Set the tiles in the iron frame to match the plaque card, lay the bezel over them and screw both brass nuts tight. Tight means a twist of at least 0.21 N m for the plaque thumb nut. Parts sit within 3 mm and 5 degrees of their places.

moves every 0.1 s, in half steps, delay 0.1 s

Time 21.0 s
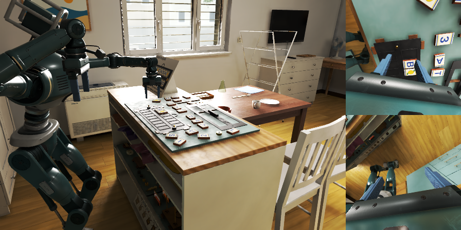C521 R421561454499600500507501400110e372539408 L465610616500600500600500504062e400559653

L426504593500548500500
L425502596500548500500
L430500589501546502500
L437500579501542502500
L451502563499534503500
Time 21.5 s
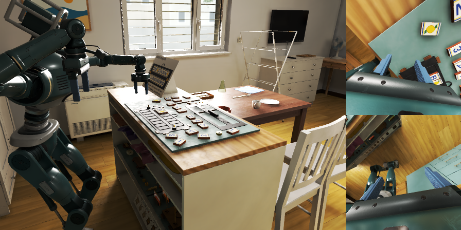C521 R421561454500600500507501400110e372539408 L447610638501600500594500465062e381559666

L464502545498524501500
L480502528500514500500
L492500511
hold
L500500500
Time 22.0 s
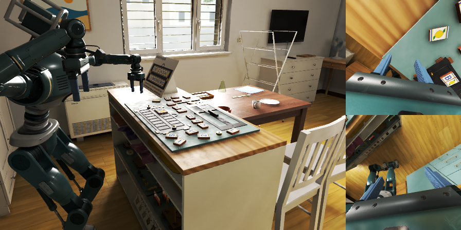C521 R421561454500600500507500400110e372539408 L440610646500600500587500451062e369559670

hold
B501502496
B505507486
B511513470
B517520455
B522525442
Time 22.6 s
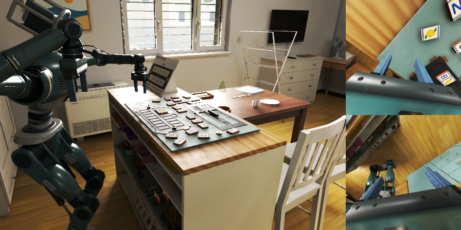C521 R418561453500600500499500400110e365539411 L452610643500600500583500445062e384559673

B525529434
B527531430
B527531428
B526530430
B523527438
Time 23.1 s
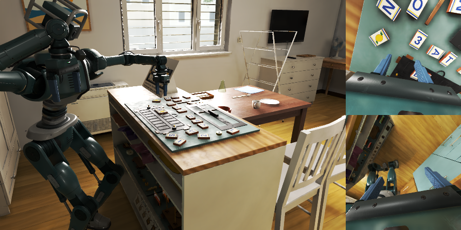C521 R407561452500600501474500403110e346539425 L489611627500600500566500425062e430559673

B519522449
B514516462
B509510476
hold
L498498501500502500500
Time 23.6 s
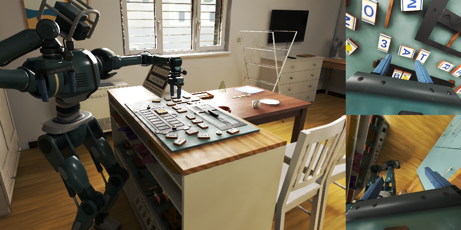C521 R403561452500600501462500407110e338539433 L505611616500600500557500418062e452559669

hold
hold
hold
hold
hold
L505508493500502500500
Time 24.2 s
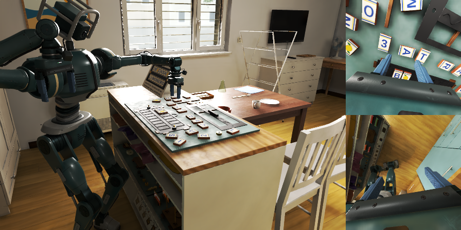C521 R402561452500600501462500407110e338539433 L504610616500600500556500417062e452559669

L512520487
L512536487500502500500
L506546495
L502544499
L502532499
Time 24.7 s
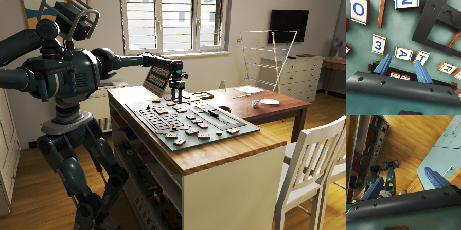C521 R402561452500600501462500407110e338539433 L506618614500600500555500416062e454561667

L499516498
hold
L500500500
hold
L500500500500500500503
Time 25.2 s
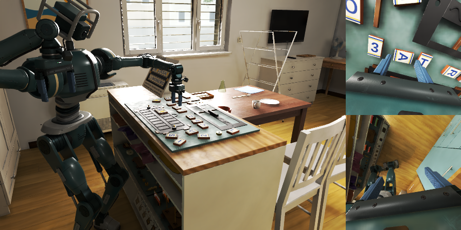C521 R402561452500600501462500407110e338539433 L507621614500600500555500417062e454562667

hold
L501500502
L506508504
L513516507
L510520506
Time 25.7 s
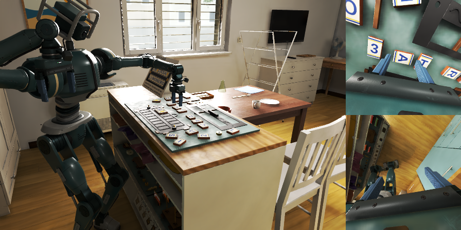C521 R402561452500600501462500407110e338539433 L507622615500600500555500417065e454562667

L504518503
L500516500
L500516500
L500514500
L500510500
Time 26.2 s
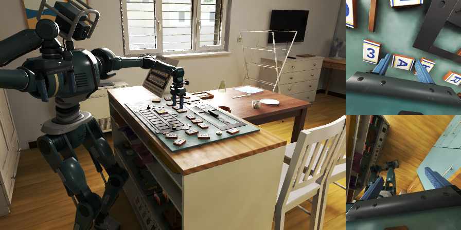C521 R402561452500600501462500407110e338539433 L508627615500600500555500417065e455563666

hold
hold
L500500500498500501485
hold
L500500500500500500500
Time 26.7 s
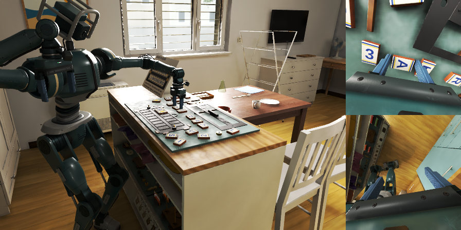C521 R402561452500600501462500407110e338539433 L508628615500600499555500416060e455564666

hold
hold
L500500500500500500493
L500500500500500500504
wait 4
L500478500
L497456495500494500500
L490446476500474500500
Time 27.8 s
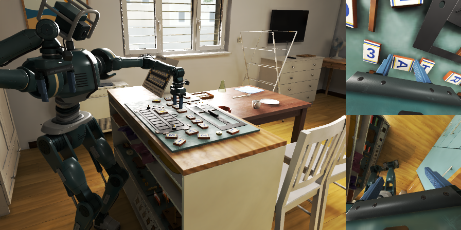C521 R402561452500600501462500407110e338539433 L508625615500600500555500417055e455563666

L481454454500450500500
L474472435500432500500
L471492425501422502500
L469500420501416502500e530500462
L467500420500414500500
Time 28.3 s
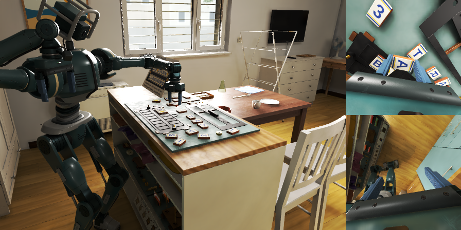C521 R402561452500600501462500407110e338539433 L502618598500600500594500465055e461562660

L469498420500412500500
L469500424500414500500
L471502429500422500500
L476504438500432500500
L484516459500456500500
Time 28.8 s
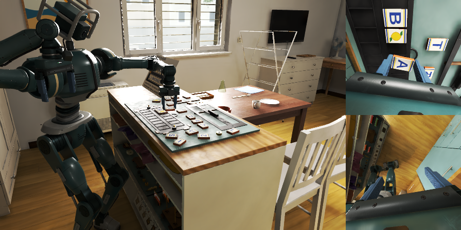C521 R402561452500600501462500407110e338539433 L495618579500600500595500531055e467564650

L492526479500476500500
L497520495
L499506498
hold
hold
L498510501497500499500
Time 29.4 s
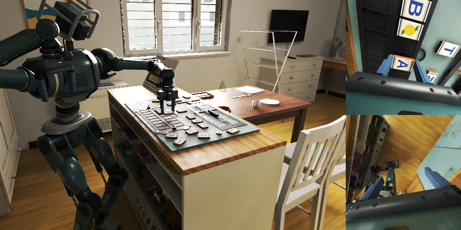C521 R402561452500600501462500407110e338539433 L494621575500600500589500546055e469566645

L496520502496498500500
L496524502
L498520501
L500518500
L500512500
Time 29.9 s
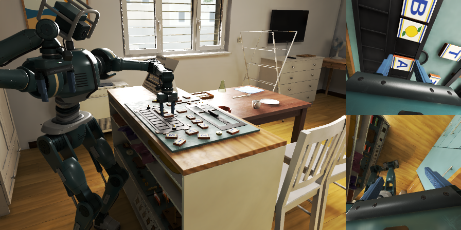C521 R402561452500600501462500407110e338539433 L493626575500600498588501547055e468568646

L500506500
hold
hold
L500504500500500500514
L500504500500500500511
hold
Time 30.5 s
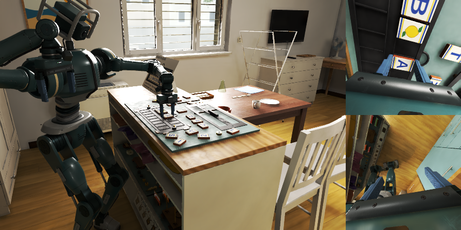C521 R402561452500600501462500407110e338539433 L493627575501600498588500547056e468568646

hold
L501488502
L501466502
L511452517500496500482
L530452546500492500500
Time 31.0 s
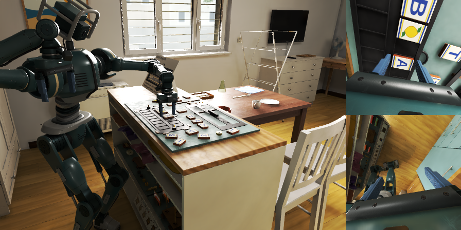C521 R402561452500600501462500407110e338539433 L493623576501600498588500547062e468566648

L548466574500486500500
L561484590500482500500e473480549
L567498598501480502500
L569500602501480502500
L566500601502480499500
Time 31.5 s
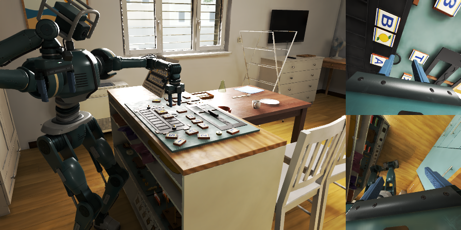C521 R402561452500600501462500407110e338539433 L505617595500600498581501558048e463562657

L566500601502480499500
L569500602502480499500
L569500602502480499500
L564502596502482499500
L557502588500484500500
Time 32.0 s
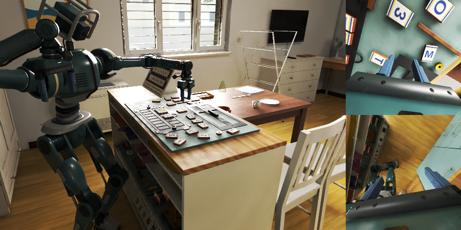C521 R402561452500600501462500407110e338539433 L523617623500600499569500572048e459562662

L544510565500488500500
L527522536502494499500
L512524514
L504514503502498499500
hold
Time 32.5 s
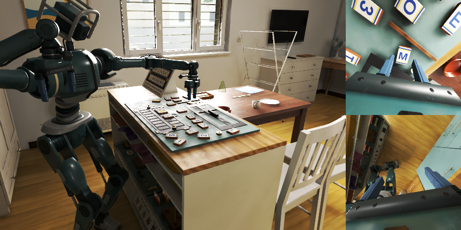C521 R402561452500600501462500407110e338539433 L532621638500600500562500578048e460563660

L501500497
hold
L500500500500492500514
L500500500500474500500
L500500500500452500500
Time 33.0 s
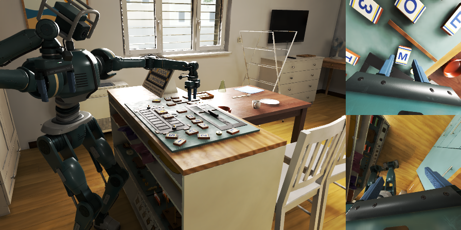C521 R402561452500600501462500407110e338539433 L532621638500600500560500580052e461563660

L500500500500432500500
L497500499500418500500e499492503
L497500499500412500500
L500498500500408500500
L500500500500406500500
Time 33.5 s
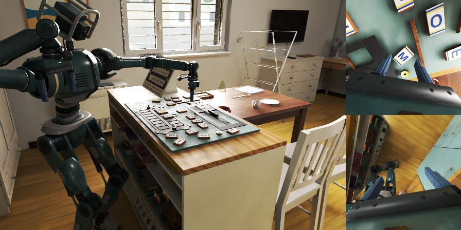C521 R402561452500600501462500407110e338539433 L531621638500600500502500600062e460562660

L500500500500410500500
L498500501500416500500
L498500501500430500500
L500500500501450502500
L500500500501470502500
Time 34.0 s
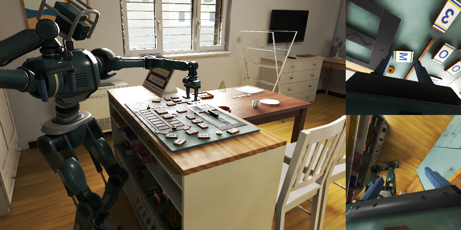C521 R402561452500600501462500407110e338539433 L531621638500600500432500573062e460563660

L500500500500488500500
hold
hold
hold
L499508498
L499516498
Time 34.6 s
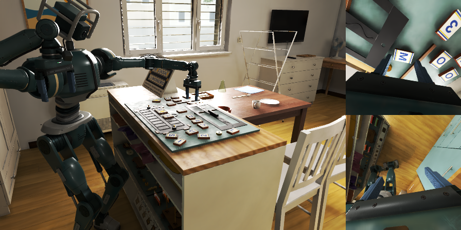C521 R402561452500600501462500407110e338539433 L531621638500600500422500563062e460563660

L499522498497500499500
L499520498
L500518500
L500516500
L502514499
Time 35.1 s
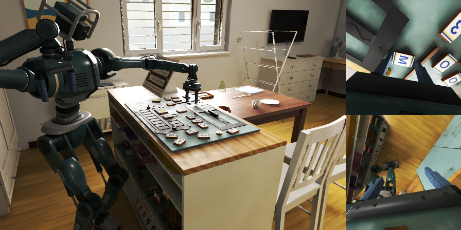C521 R402561452500600501462500407110e338539433 L531626638500600499422501563062e460565660

L500510500
hold
hold
hold
L500500500500500500488
hold
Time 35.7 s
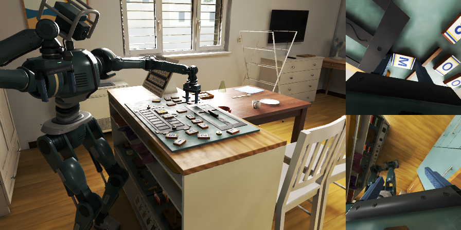C521 R402561452500600501462500407110e338539433 L531628638500600499422501563062e460565660

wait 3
L500500500500500500493
L499500498500500500504
hold
L500500500
hold
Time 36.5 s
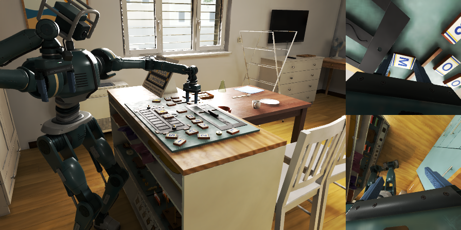C521 R402561452500600501462500407110e338539433 L531628638500600499422501563055e460565660

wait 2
L499478498500502500500
L495456494500506500500
L473446478502524499500
L445452458502546499500
L423470440500564500500
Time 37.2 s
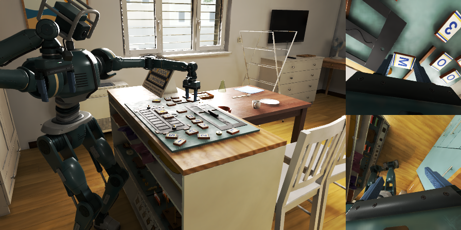C521 R402561452500600501462500407110e338539433 L529621636501600499428501569055e459563662

L411490428499576503500
L406500424499580503500
L403502423501582502500
L403502423500582500500
L403502423498582501500e500498500
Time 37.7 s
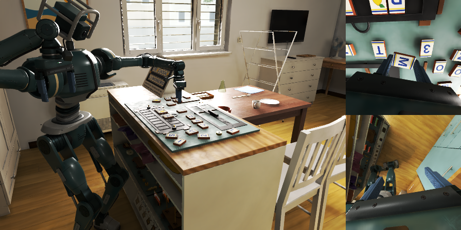C521 R402561452500600501462500407110e338539433 L507617617501600500486500599055e453562668

L403500423499582503500e508496494
L405500422501582502500
L405500422501584502500
L406502424498580501500
L414506431498572501500
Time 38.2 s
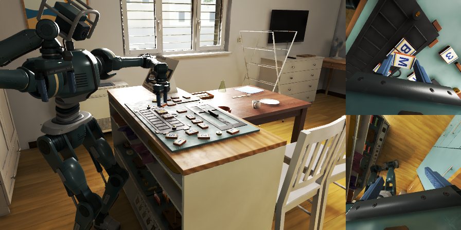C521 R402561452500600501462500407110e338539433 L482617595500600500558500581055e456562665

L428512442498562501500
L454522462501540502500
L478528482501518502500
L493520495498506501500
hold
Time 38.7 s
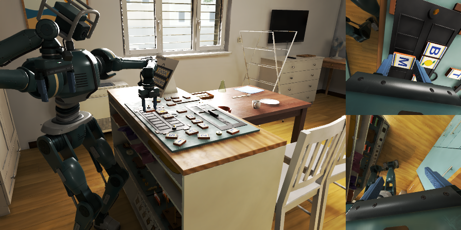C521 R402561452500600501462500407110e338539433 L467621582500600500588500547055e463566656

hold
hold
L500504500
L500510500501498502500
L500516500
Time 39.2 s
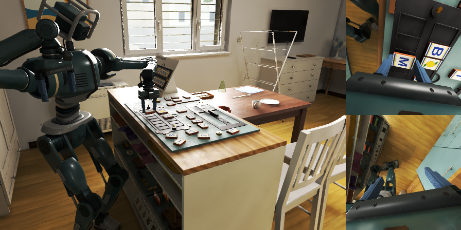C521 R402561452500600501462500407110e338539433 L467623582499600499589501546055e462567657

L500518500500500500500
L500516500
L500514500
hold
hold
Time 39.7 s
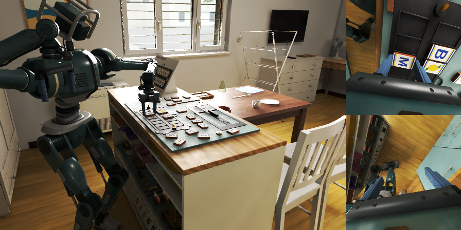C521 R402561452500600501462500407110e338539433 L467627582499600500589501546055e462568656

hold
L500502500500500500514
L500502500500500500511
hold
hold
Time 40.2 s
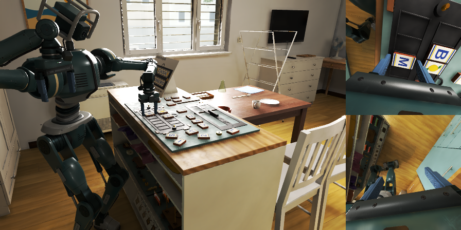C521 R402561452500600501462500407110e338539433 L467627582499600500589501546066e462568656

L501486502
L502462504500498500500e500480504
L509450527500486500500e486470525
L520456566500466500505e456472560
L530472599500450500500e428476585
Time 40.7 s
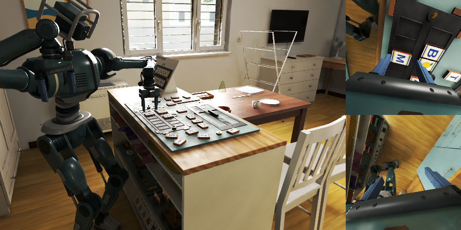C521 R402561452500600501462500407110e338539433 L468620586500600499585501553066e461565659

L537488618500440500500e412474589
L539498623500436500497
L539500623500436500500
L540500625501436502500
L540502625501438502500
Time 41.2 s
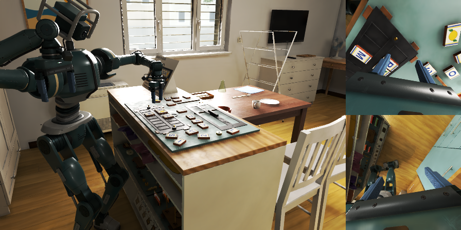C521 R402561452500600501462500407110e338539433 L477617618500600499544501590068e438558679

L540502625502438499500
L541500627502436499500
L539500622502438499500
L539502613502442499500
L530510586502456499500e489504505
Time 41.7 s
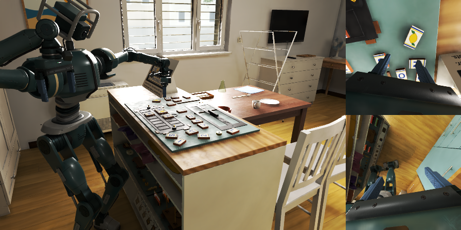C521 R402561452500600501462500407110e338539433 L487617652500600499487501599068e422554686

L517524552501474502500
L506526521500488500500
L501516506
L500504500502500499500
hold
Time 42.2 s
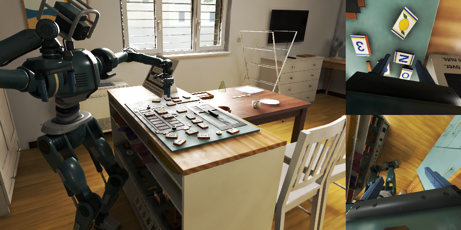C521 R402561452500600501462500407110e338539433 L489621662500600500469500595068e420554687

hold
hold
L504510503500498500500
L504520504500496500500
L504526504500496500500
L502524504
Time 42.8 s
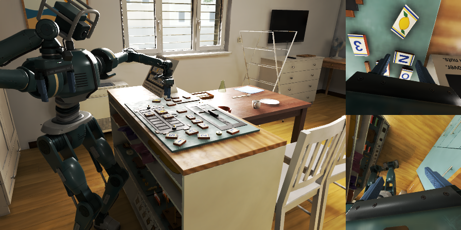C521 R402561452500600501462500407110e338539433 L490623663500600500468500595068e421555687

L502516499
L500510500500500500482
L500506500
L500502500
hold
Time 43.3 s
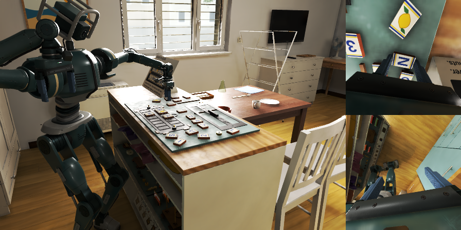C521 R402561452500600501462500407110e338539433 L490627663500600500467500595056e422555686

L500496500
L499478498500500500493
L498458492500504500504
L495450462500516500500
L487456428500530500500
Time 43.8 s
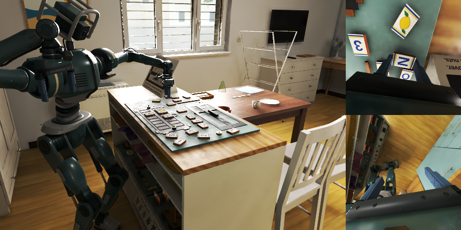C521 R402561452500600501462500407110e338539433 L490622662500600500470500595055e421554687

L481474400500542500500
L481490386500548500500
L480498380500550500500
L478500381500550500500
L478500379498550501500
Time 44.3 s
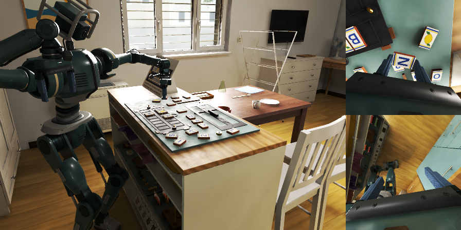C521 R402561452500600501462500407110e338539433 L486617630501600500515499599055e433557682

L478500381498550501500
L478500381500550500500e579518447
L478498381500550500500e580514437
L480498380498550501500e582512423
L480500380498550501500
